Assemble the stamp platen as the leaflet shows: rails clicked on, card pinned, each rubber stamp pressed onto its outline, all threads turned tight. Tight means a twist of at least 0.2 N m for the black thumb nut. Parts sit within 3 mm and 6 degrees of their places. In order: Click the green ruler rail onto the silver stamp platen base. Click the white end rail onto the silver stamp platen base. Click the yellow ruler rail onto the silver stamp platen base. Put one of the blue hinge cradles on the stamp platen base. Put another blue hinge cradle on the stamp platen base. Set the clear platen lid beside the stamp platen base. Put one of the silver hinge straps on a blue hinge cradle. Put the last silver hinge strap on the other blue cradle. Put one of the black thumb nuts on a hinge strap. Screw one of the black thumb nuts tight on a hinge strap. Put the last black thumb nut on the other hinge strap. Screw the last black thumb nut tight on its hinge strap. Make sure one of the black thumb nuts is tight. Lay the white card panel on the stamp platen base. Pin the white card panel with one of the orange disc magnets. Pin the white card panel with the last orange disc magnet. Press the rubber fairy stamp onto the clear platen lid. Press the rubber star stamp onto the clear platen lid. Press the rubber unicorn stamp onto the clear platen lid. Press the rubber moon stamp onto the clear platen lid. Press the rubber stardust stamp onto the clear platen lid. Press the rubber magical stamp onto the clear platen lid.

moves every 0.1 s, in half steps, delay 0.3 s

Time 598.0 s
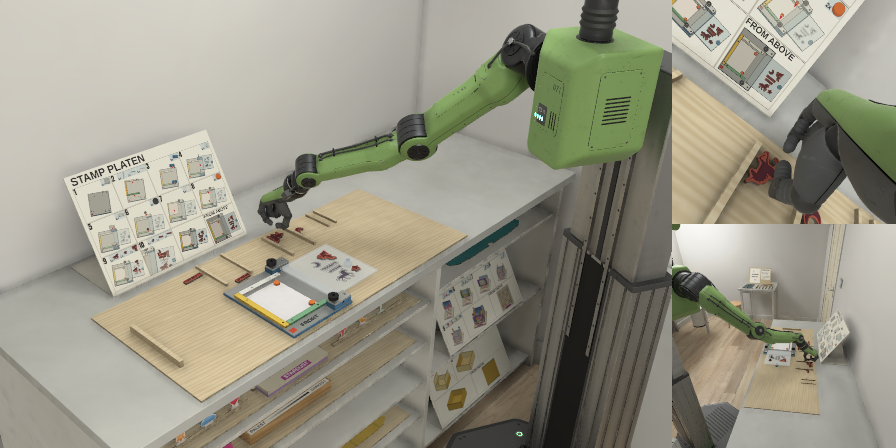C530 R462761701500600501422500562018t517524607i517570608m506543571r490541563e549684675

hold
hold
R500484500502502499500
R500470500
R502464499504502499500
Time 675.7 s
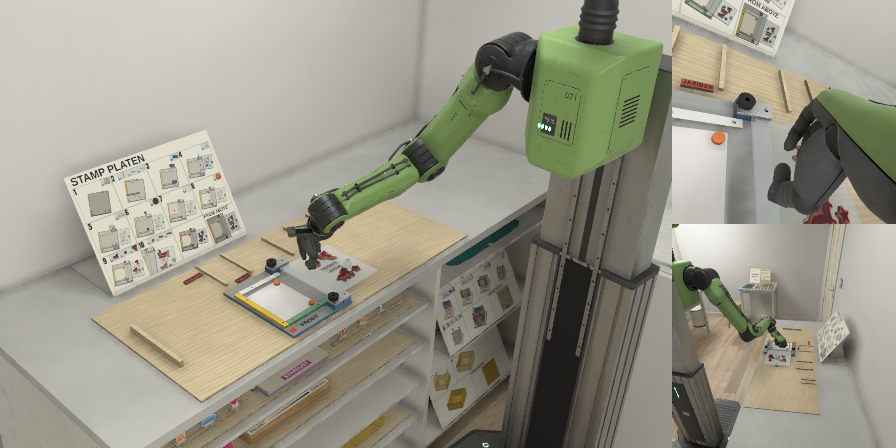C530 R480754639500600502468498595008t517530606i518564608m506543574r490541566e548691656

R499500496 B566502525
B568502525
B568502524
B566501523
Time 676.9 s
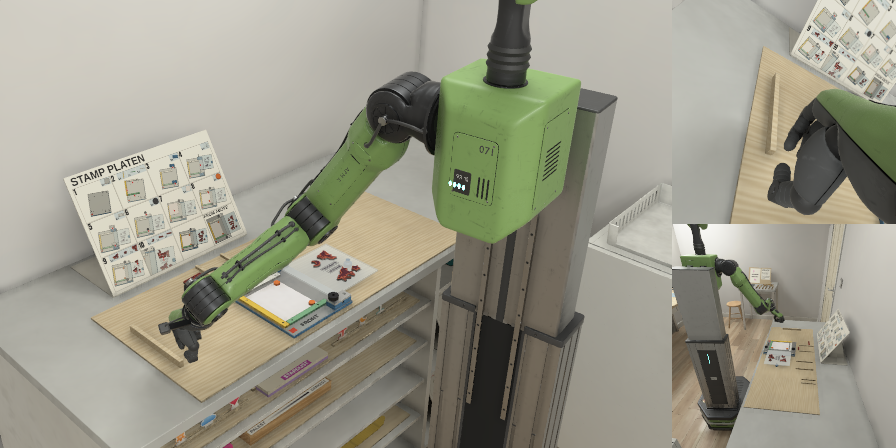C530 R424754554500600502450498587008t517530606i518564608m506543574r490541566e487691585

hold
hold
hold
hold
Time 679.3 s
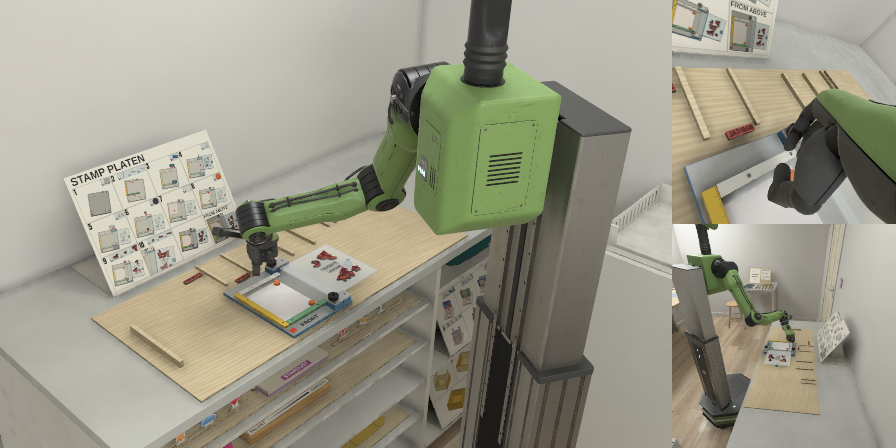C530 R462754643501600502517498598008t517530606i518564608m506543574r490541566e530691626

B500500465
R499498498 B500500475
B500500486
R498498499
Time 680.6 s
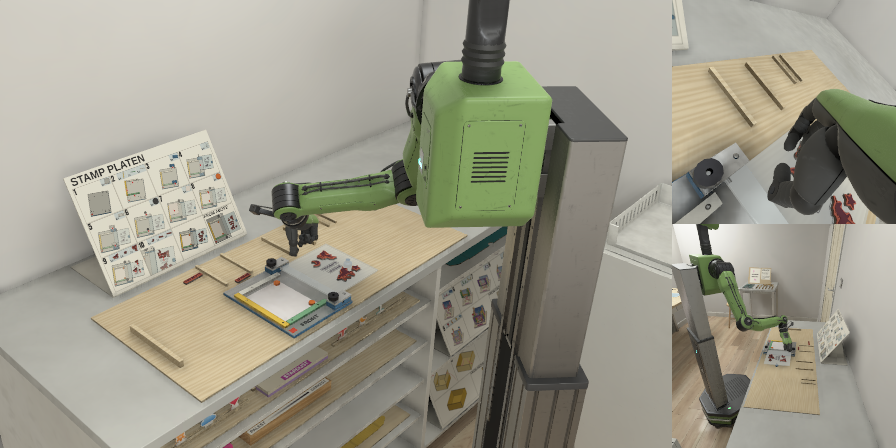C530 R478754659502600500529500596008t517530606i518564608m506543574r490541566e542692631

R415500493492454500500
R415496493494454502500
R414494491496454501500
R417490492501452502500
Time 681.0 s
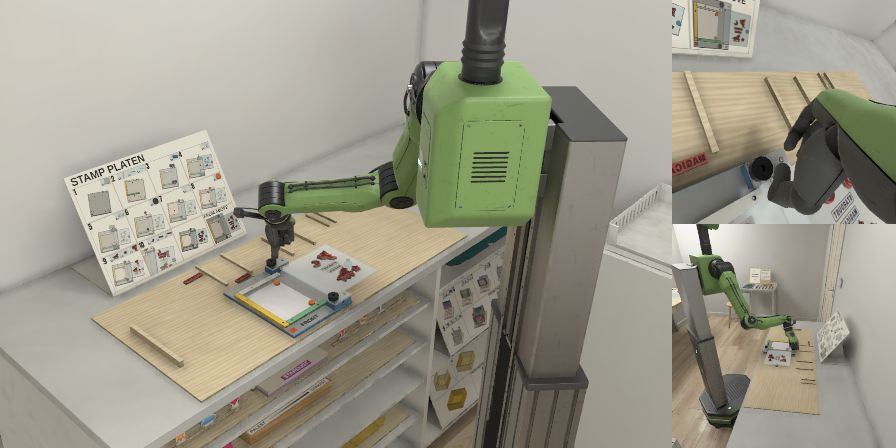C530 R462755657504600493501507600008t517530606i518564608m506543574r490541566e532692628

R417484492503452503500
R418482490505452503500
R418480490507454504500
R423478492510456506500
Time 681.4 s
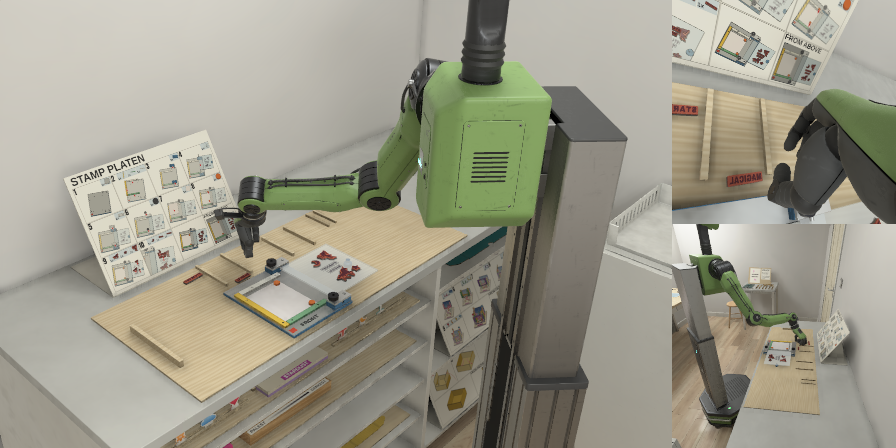C530 R441753656506600493462509592008t517530606i518564608m506543574r490541566e521691624

R429476493510460506500
R442478493509466504500
R457482493509476504500
R478490496505486503500
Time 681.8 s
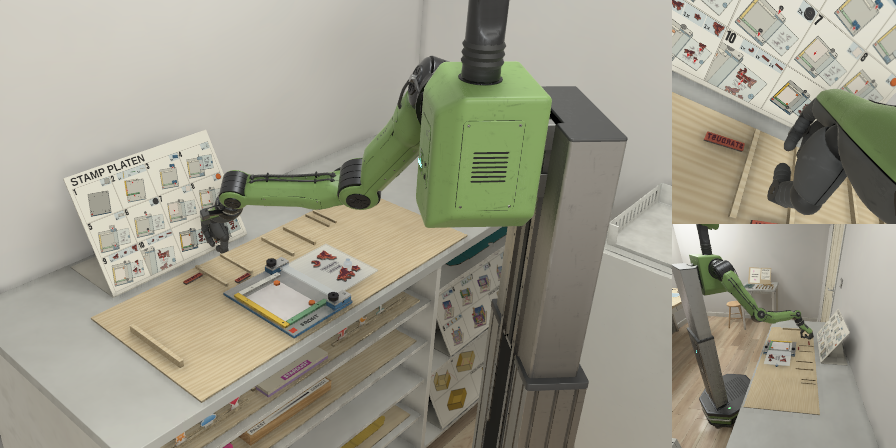C530 R426749654505600500436503577008t517530606i518564608m506543574r490541566e511688621

R494496500
hold
hold
hold
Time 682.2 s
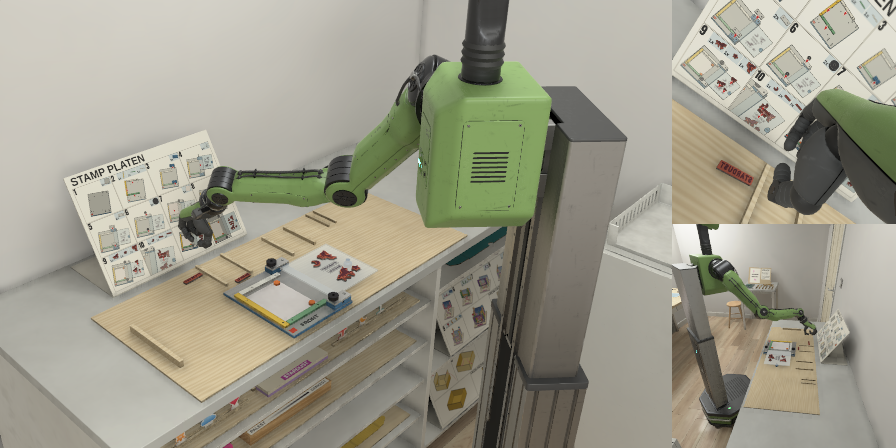C530 R418747653503600506425499566008t517530606i518564608m506543574r490541566e507686620

hold
R502500499
hold
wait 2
R500504500
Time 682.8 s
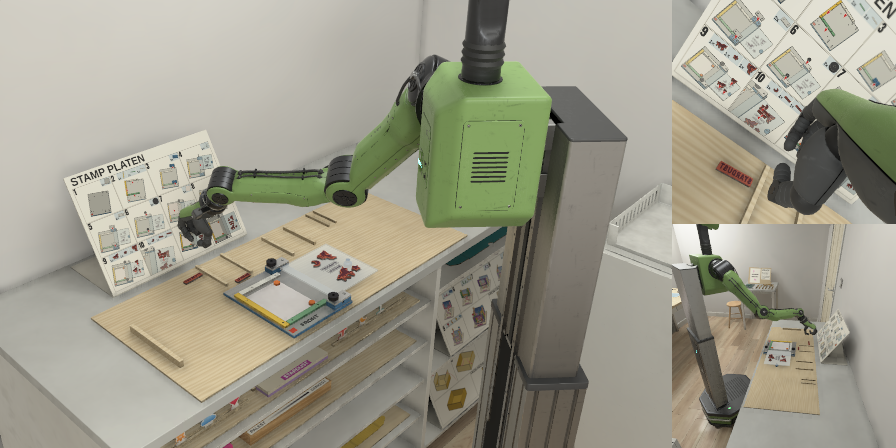C530 R419747654503600506425498566008t517530606i518564608m506543574r490541566e508687620

R500518500e500518500
R500534500e500536500
R500544500e500544500
R500542500e500542500
R500532500e501536502
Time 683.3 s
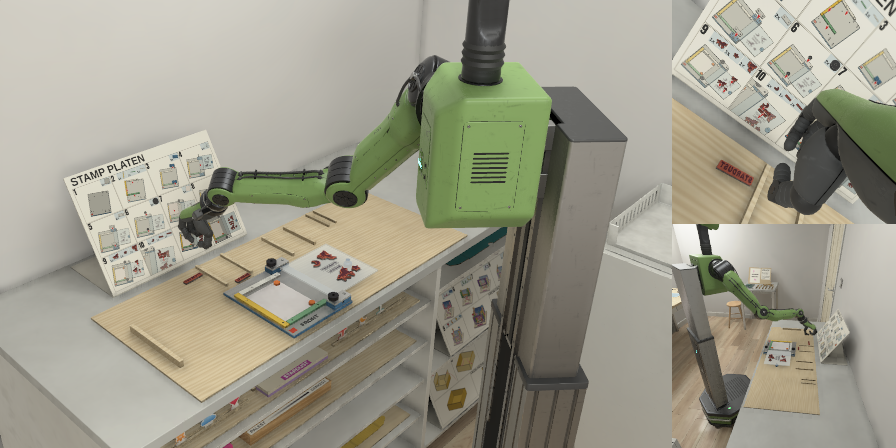C530 R419749654503600506425498566008t517530606i518564608m506543574r490541566e508690620

Re501522502
R500502500
hold
hold
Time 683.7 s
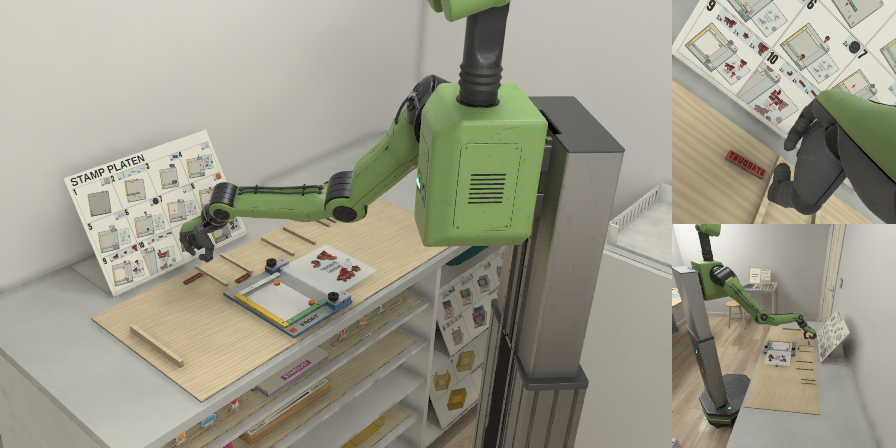C530 R419758654503600506425498566008t517530606i518564608m506543574r490541566e508697620

hold
R496512495
R493522490498498501500
R492526486496498501500
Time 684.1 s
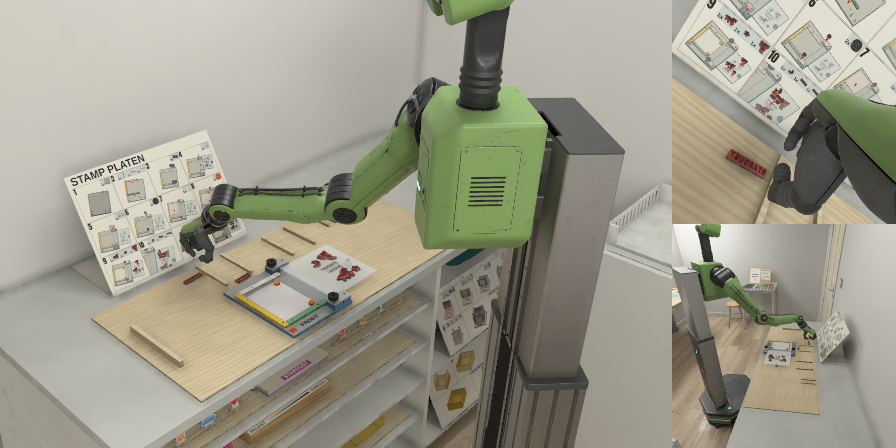C530 R419757654503600506425498566008t517530606i518564608m506543574r490541566e508697620

R492528486496498501500
R490528488496496501500
R491526490
R494526493499498502500
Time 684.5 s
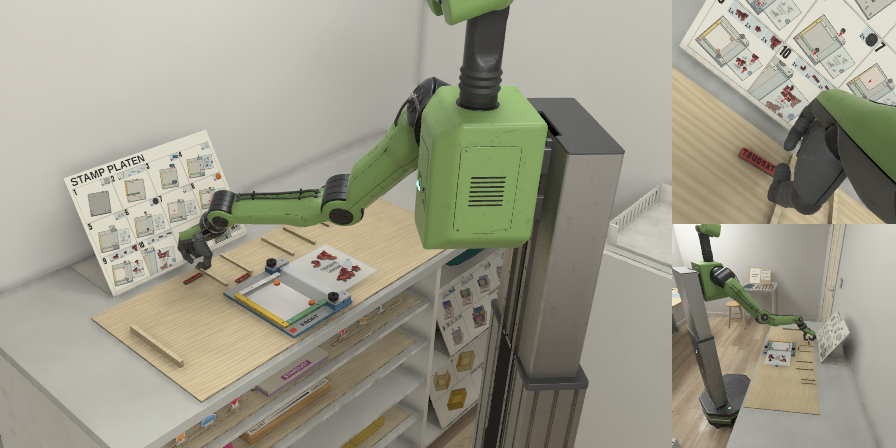C530 R417763651502600503424500565008t517530606i518564608m506543574r490541566e505697617

R498526499499500502500
R502520499498500501500
R500510500
R500504500
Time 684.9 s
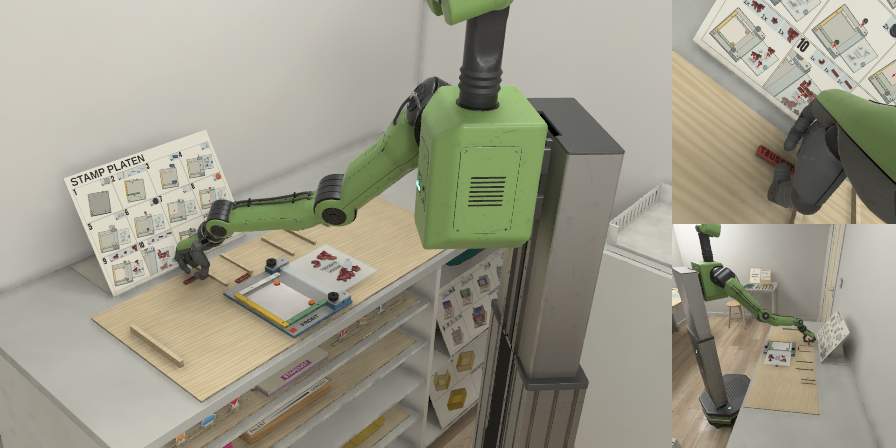C530 R416769650501600501423500564008t517530606i518564608m506543574r490541566e501695615

hold
hold
Rt500504500i500496500
Rt500505500i500495500
R500502500i500495500
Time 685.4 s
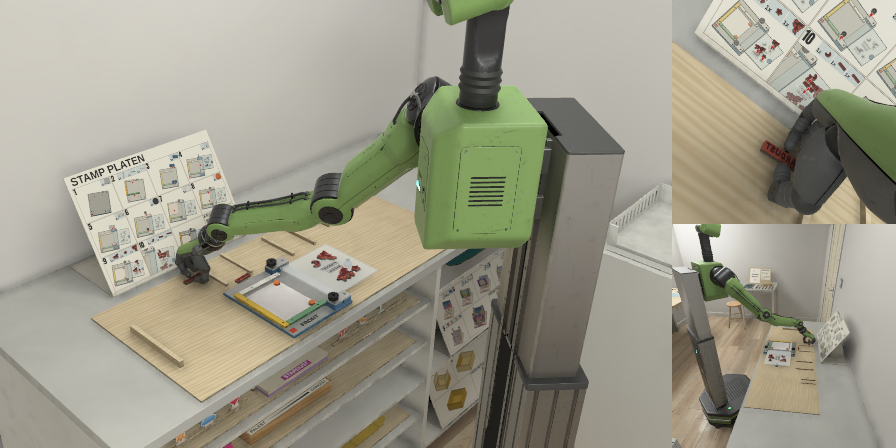C530 R416770650501600500423501563008t517530606i518564608m506543574r490541566e500695615

Ri501495500
Ri501495500
Rt500498499i500499499
R502502499t500500498i500498498m500500498r500500498
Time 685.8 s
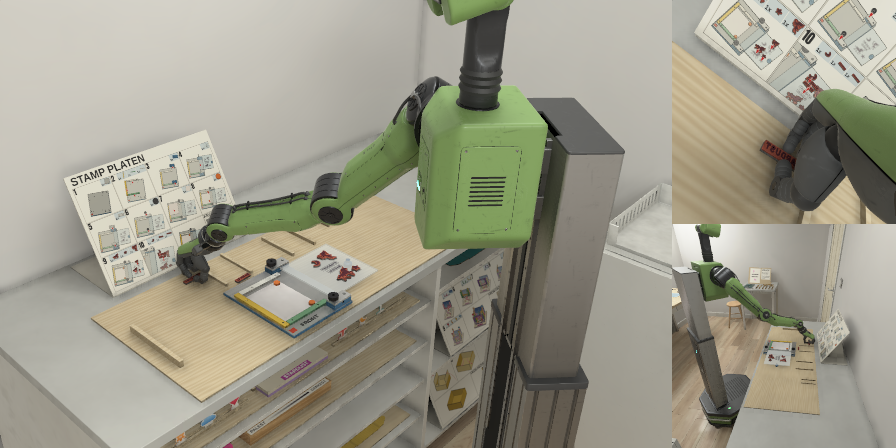C530 R415770650501600500423500563001t517535607i518559608m506543574r490541566e500694615

Rt501504497i501496497m500500497r500500497
Rt501504498m500500497r500500497
Rt501505499i501496499m500500497r500500497
Ri500495499m500500497r500500497
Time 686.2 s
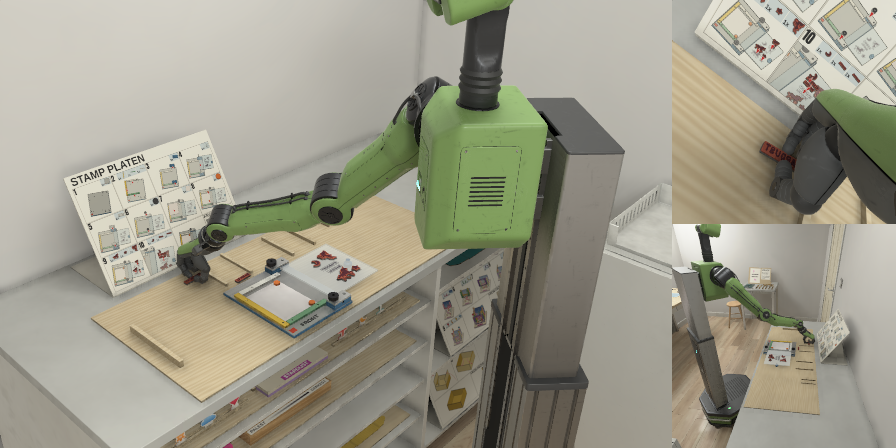C530 R416770650501600500423501563001t517534605i519557607m506543573r490541565e500695615

Rm500500497r500500497
Rt500505498m500500497r500500497
Rm500500497r500501497
hold
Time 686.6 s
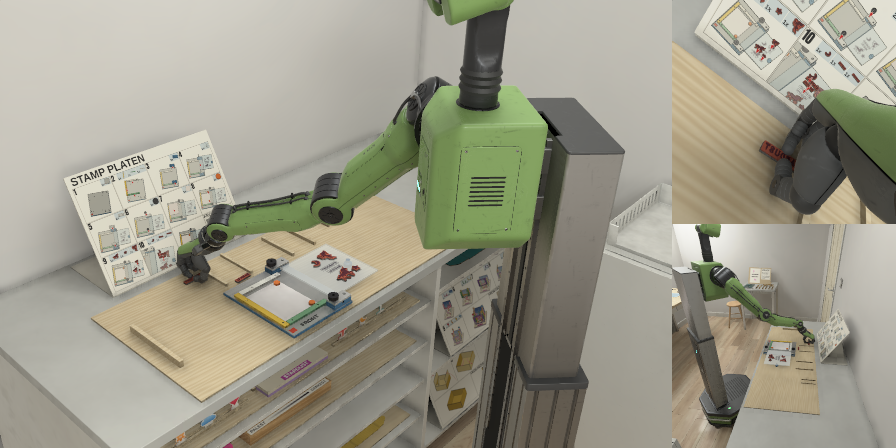C530 R416770650501600500423500563000t518535606i518557608m506543569r490541561e500695615

Ri501495497m500500497r500501498
hold
R501498502
R501478502502502499500m500501498r500501499
R500454500502504499500
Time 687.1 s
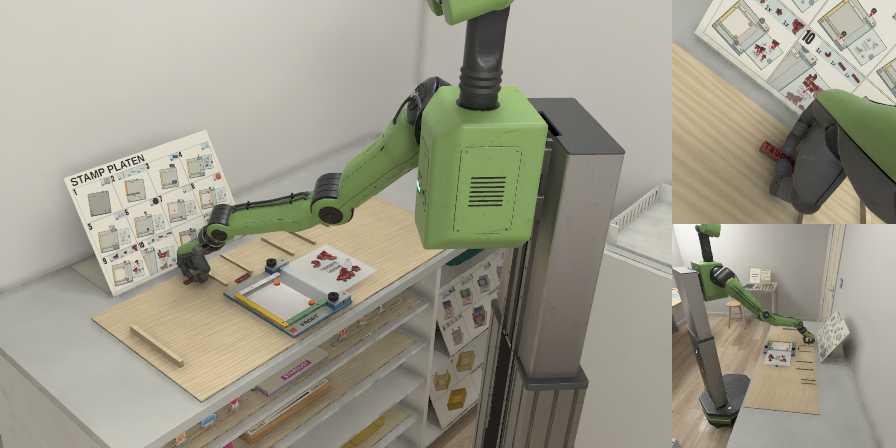C530 R416770650501600501423500563000t518535606i518557608m506543564r490542557e500695615

R504434501504504499500
R516428506505506496500
R546448523506514498500
R575476537506522500500
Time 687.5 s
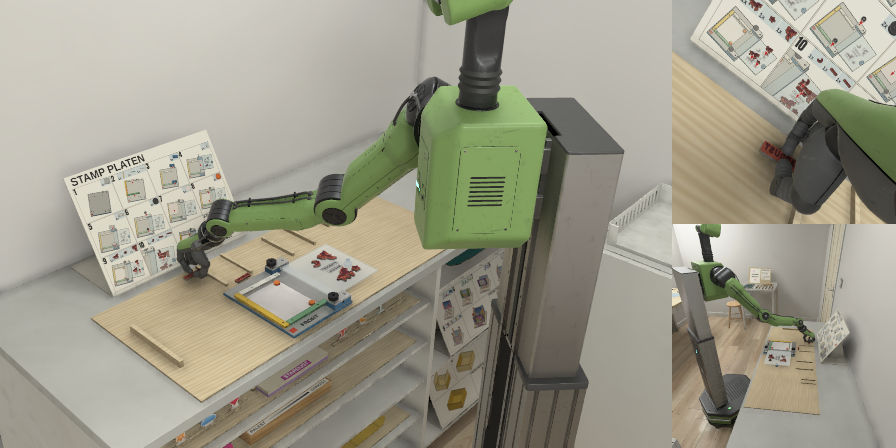C530 R416764650502600502424500565001t518535606i518557608m506544563r490543556e505697617

R593496543506524500500
R598500539507522502500
R600500532507522502500
R600500524505520503500
